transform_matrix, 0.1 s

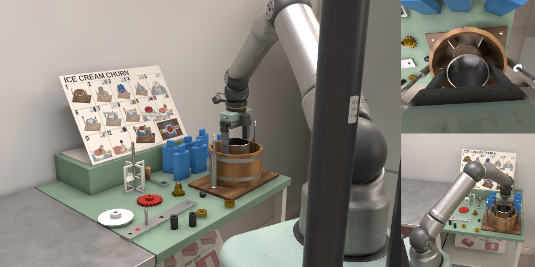R 633 -147 124, 0 0 -100, 37 -93 0, 98. Base. Camera -409 505 512, 86 -43 -27, -45 -89 -1
matrix: 0.931 0.366 0.001 0.633 0.366 -0.931 -0.002 -0.147 0.000 0.003 -1.000 0.124; gripper: 0.098
base: 0.000 0.000 0.000

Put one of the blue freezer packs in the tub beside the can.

matrix: 0.931 0.366 0.001 0.632 0.366 -0.931 -0.002 -0.147 0.000 0.002 -1.000 0.130; gripper: 0.105
